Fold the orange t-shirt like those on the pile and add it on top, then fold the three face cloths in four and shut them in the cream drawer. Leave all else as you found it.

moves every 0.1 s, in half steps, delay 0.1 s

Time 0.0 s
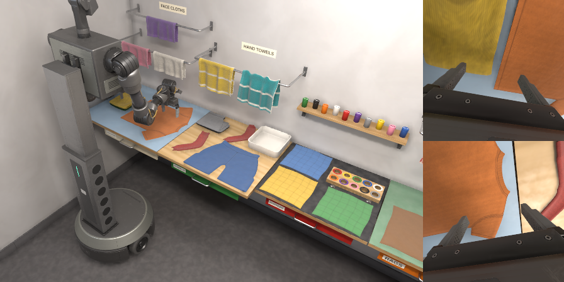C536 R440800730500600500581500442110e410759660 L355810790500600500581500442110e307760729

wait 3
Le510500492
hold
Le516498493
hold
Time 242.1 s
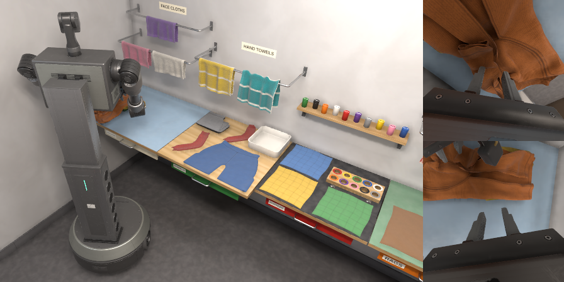C536 R352795775495589545533459585034e391768695 L310823780498600500504500400036e283763710

L500510500
hold
hold
hold
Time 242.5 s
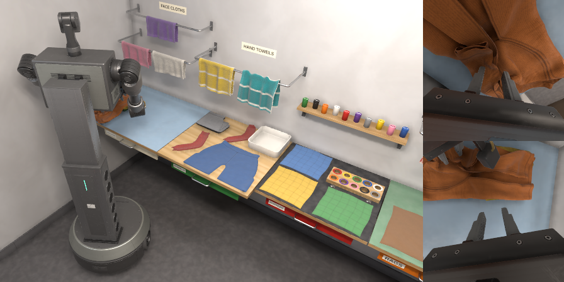C536 R352795775495589545533459585034e391768695 L310825780498600500504500400036e282763710

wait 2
L500504500
L500506502500500500484
L498504508
L499500514500500500464
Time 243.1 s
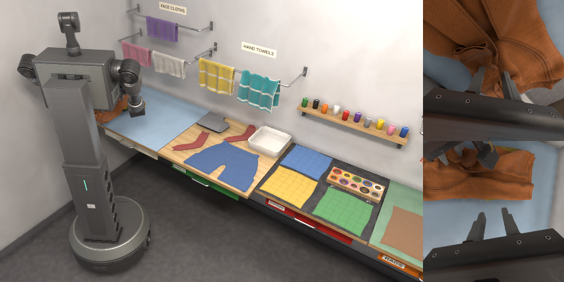C536 R352795775495589545533459585034e391768695 L310826780498600500504500400036e282763710

L500500518
L500500516
L500500510
hold
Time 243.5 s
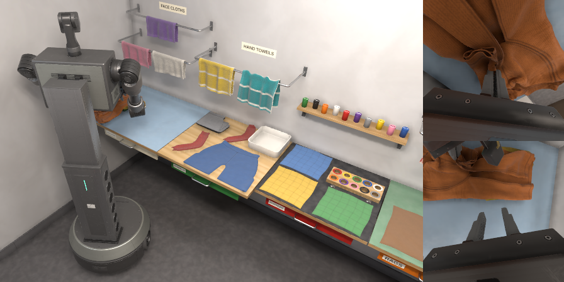C536 R352795775495589545533459585034e391768695 L310826783498600500504500400003e282761714

hold
hold
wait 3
L500498500
L501490496
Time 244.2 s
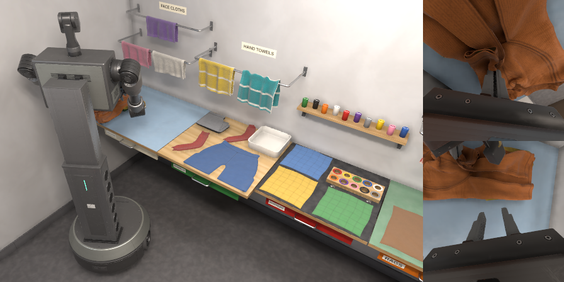C536 R352795775495589545533459585034e391768695 L310826784498600500504500400003e282760714

L500482492
L498478489
L499478487
L499478487
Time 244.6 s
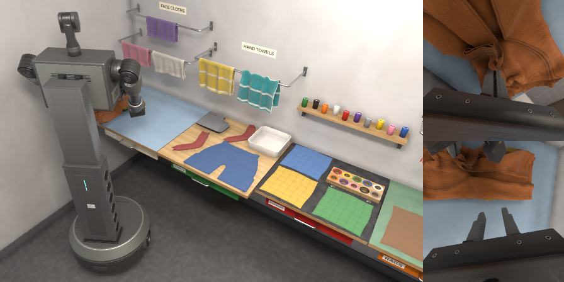C536 R352795775495589545533459585034e391768695 L310823782498600500504500400003e283762712

L498478489
L497486493
hold
hold
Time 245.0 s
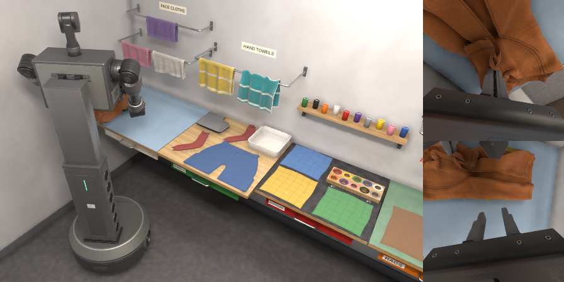C536 R352795775495589545533459585034e391768695 L309819780498600500504500400003e284763710

hold
L502510500
L506520501
L508526502
L506524499500500500519
